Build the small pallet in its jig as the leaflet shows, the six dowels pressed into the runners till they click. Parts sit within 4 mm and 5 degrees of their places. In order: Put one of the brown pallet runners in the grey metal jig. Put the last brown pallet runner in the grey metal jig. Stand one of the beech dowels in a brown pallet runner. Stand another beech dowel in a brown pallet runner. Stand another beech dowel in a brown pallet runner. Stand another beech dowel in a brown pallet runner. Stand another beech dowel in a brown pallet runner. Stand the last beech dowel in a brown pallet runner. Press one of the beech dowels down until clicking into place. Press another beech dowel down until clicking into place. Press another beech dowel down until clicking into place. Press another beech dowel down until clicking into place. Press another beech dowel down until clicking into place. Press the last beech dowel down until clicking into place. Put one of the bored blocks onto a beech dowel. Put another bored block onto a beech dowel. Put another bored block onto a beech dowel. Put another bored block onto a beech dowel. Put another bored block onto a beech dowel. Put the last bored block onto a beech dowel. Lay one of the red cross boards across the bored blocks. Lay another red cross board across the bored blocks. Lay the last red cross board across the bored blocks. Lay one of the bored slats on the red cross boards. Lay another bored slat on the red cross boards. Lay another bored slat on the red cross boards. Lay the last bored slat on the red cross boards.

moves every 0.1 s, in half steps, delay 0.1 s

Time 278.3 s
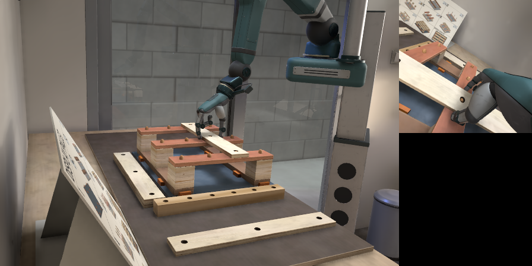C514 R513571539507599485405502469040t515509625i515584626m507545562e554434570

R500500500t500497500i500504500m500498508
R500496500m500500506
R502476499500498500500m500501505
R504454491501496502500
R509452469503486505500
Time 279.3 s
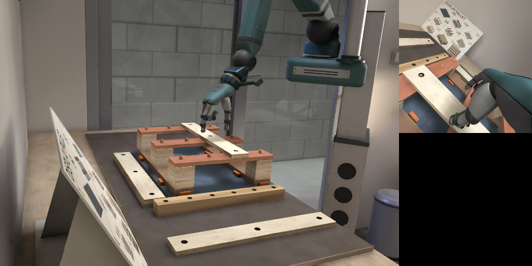C514 R517562524501600493416497446047t515504625i515590626m507544574e562428566

R522500421508466514500
R525500422508466514500
R525500422507466515500
R524498420507466515500
R524498417508466516500
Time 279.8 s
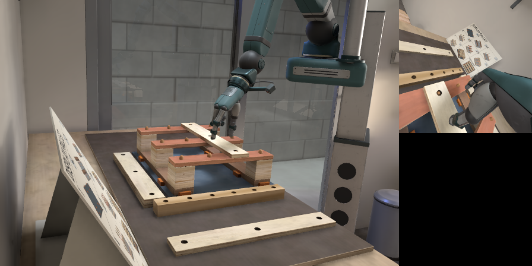C514 R521562504490599499438493422047t515504625i515590626m507544574e566431557

R524500417506466517500
R526500416506466517500
R527500418506466517500
R526504416506466517500
R526512416504468518500
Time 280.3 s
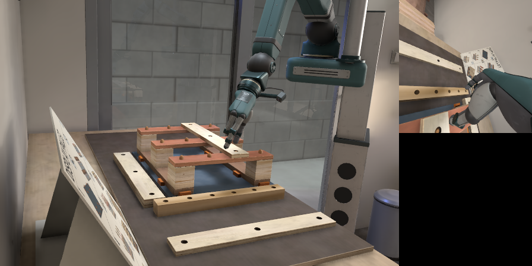C514 R526562483475597500466491406047t515504625i515590626m507544574e571436548

R527526413504468518500
R527540413505468520500
R528548412504468521500
R528550412504468521500
R527550411504468521500
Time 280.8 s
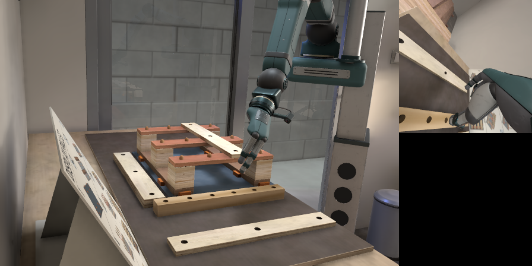C514 R532570460459591495496493400047t515504625i515590626m507544574e575449537

R527552411503468524500
R527550413502470522500
R528548419501472521500
R521538435501478516500
R517526455500484512500
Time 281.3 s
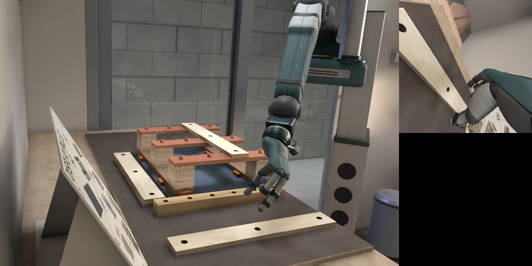C514 R537583438445582486523499403047t515504625i515590626m507544574e580471529

R509512476500492507500
hold
hold
hold
R502520499
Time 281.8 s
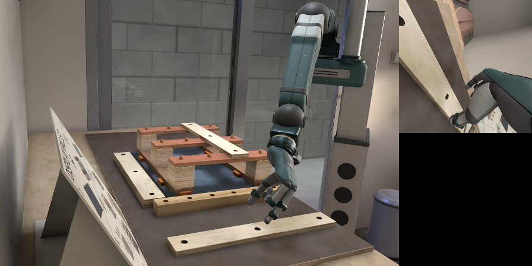C514 R538585433442580483528500404047t515504625i515590626m507544574e582479527

R504540500
R503548501
R500540500
R501532502
R501524502
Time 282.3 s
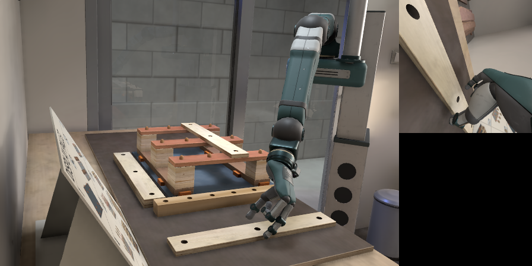C514 R539594433442580483528500404047t515504625i515590626m507544574e582487527

R502514499
hold
Rt501500500
Rt501505500i501494500m500500499
Rt501511500i501489500m500500497
Rt501514500i501487500
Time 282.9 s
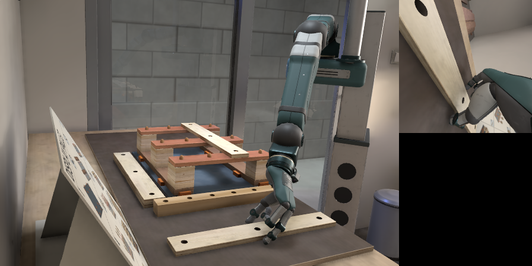C514 R539597433442580483528500404046t514505625i515588626m507544574e582491528

R501496502t501514499i501487499m500500497
R499476503t501513498i501487498m500500497
R495450508499502498500t501512498i501487498m500500497
R487426524499508494500t500513498i500487498m500500497
R477414547498516489500m500500497
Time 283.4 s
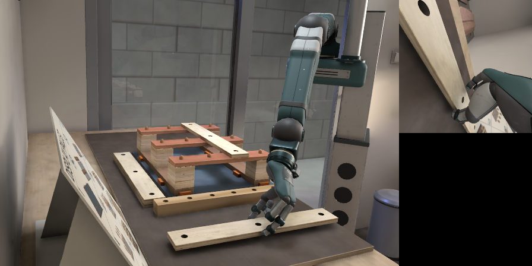C514 R539592434442580483528500404033t515514624i516579625m507544569e582485527

R469412564498520485500m500500497
R464414571498524482500
R462418575498526482500i502487499m500500497
R458418577497526483500
R459418579497526483500
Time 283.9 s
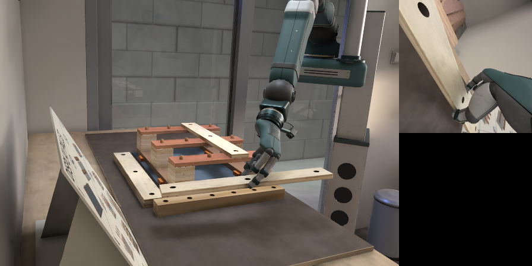C514 R532571449450586491510495401032t515514624i515579625m507544564e578457533

R459420579498528482500
R457424583498530482500
R456432586496532482500
R454440589496534482500
R452448590496534482500
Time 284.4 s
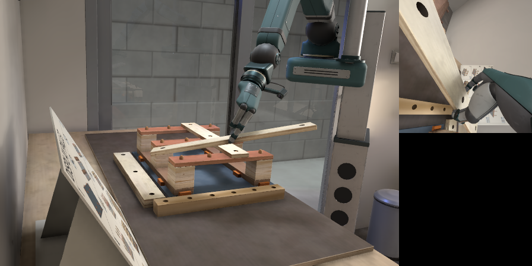C514 R523552470462593498484492402032t515514624i516579626m507544563e575436546

R452452590494534483500
R454454589494536483500
R456458588494536483500
R456462588493534485500
R456468588493534485500
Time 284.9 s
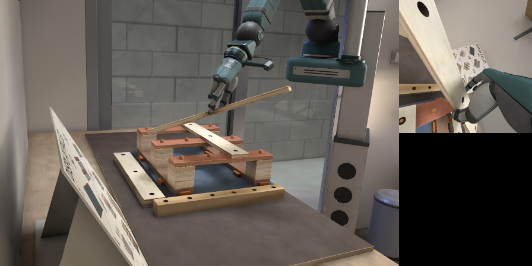C514 R513540492478597502453491412032t515514624i516579626m507544563e573423560

R457472587493536485500
R459476586493536485500
R458478584493536488500
R458478584493534488500
R460478583493536488500
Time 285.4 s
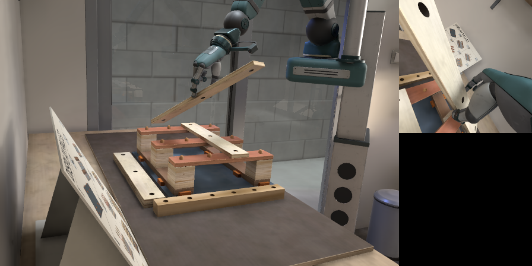C514 R504533513490600500427493432032t515514624i516579626m507544563e572416572

R461478585493536488500
R462480584491536489500
R463482581491534489500
R464486576492532491500
R471500560495524491500
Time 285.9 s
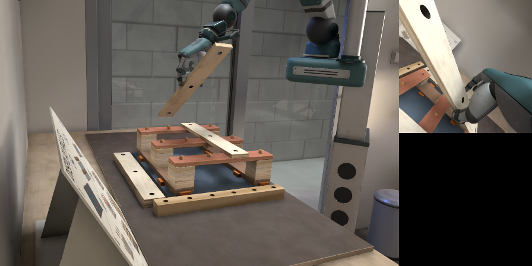C514 R495528534500600493409497458032t515514624i516579626m507544563e571412582

R481516542497516495500
R490516522499508498500
hold
hold
hold
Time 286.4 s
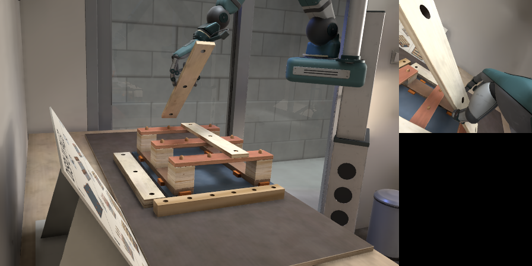C514 R491530543503599490404500471032t515514624i516579626m507544563e569412585

R501516497501496502500
R503532493502494503500
R503536493502494503500
R502528496
R502522499
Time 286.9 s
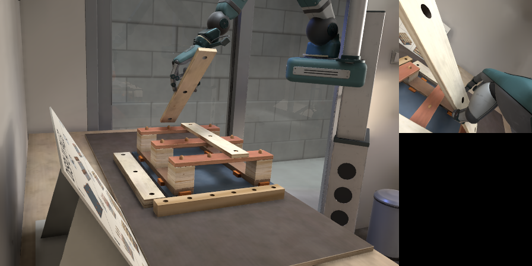C514 R491535542502600491405499468032t515514624i516579626m507544563e566415583

R503522498
R504532488498500501500
R507544477497500499500
R510556470496500498500
R510560470494500499500
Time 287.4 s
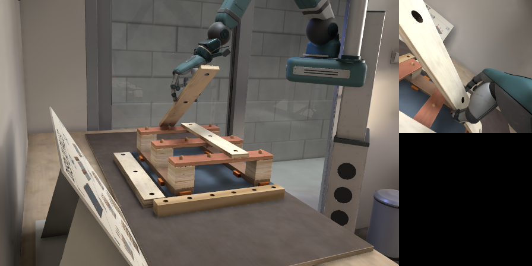C514 R492543539502600490406498467032t515514624i516579626m507544563e562419580

R509562473
R509562476496500500500
R507556481497500499500
R506550487
R504540491497500499500
